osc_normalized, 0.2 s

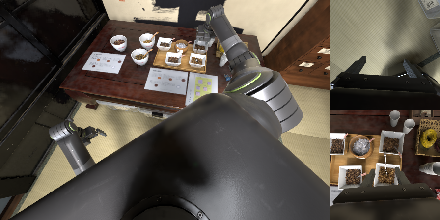R 571 -651 177, 35 -27 -90, -60 -80 0, 58. L 424 235 8, 0 0 -100, 0 -100 0, 110. Camera 104 -36 650, 35 -24 -90, -56 -83 0

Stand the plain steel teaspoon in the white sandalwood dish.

[-0.080, 0.070, 0.106, 0.000, 0.000, 0.000, -0.05, 0.000, 0.000, 0.000, 0.000, 0.000, 0.000, -1.00]
